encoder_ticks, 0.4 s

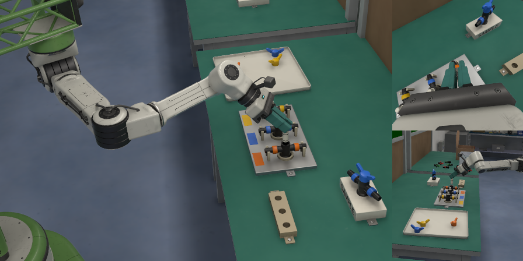R joints 99 90 -90 102 46 -65 -114, 746 -571 924, 46 -60 -66, -79 -61 0, 10. Torso joints 228. Base. Camera -158 -1506 1886, 43 68 -60, 81 -59 -8
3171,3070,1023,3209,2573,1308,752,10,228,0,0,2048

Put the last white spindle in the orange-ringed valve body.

3173,3062,1018,3209,2564,1314,752,0,228,0,0,2048
